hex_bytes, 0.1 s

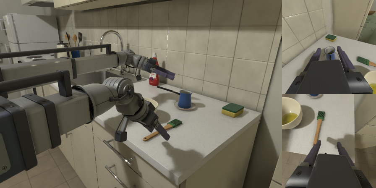R 57 318 512, 46 76 46, 71 0 -70, 56. L 154 223 870, 91 35 -22, -23 0 -97, 56. Camera 381, 0 34 94, 100 0 0

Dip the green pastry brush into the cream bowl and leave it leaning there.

8247CB81F7F680180A4CC8008008008008008004B9
